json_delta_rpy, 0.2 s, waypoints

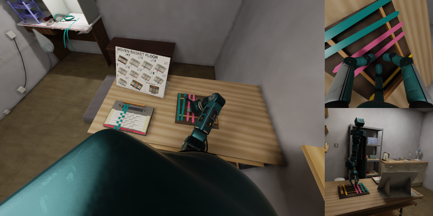R 550 194 59, 41 28 -87, 85 -47 25, 22, tips 0 -19 152, 17 10 153, -17 10 153. Base. Head 44 58. Camera 79 48 766, 38 37 -85, 70 -71 0

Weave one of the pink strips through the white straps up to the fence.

{"arm": {"position": {"x": 9.9, "y": 8.4, "z": -10.1}, "rotation": {"roll": -0.3, "pitch": 0.4, "yaw": 0.5}, "thumb": {"thumb_x": 0.0, "thumb_y": 0.2, "thumb_z": 0.0}, "index": {"index_x": 0.2, "index_y": -0.1, "index_z": 0.0}, "middle": {"middle_x": 0.1, "middle_y": 0.4, "middle_z": 0.0}}, "base": {"forward": 0.3, "left": 0.0, "turn_left": 0.0}}
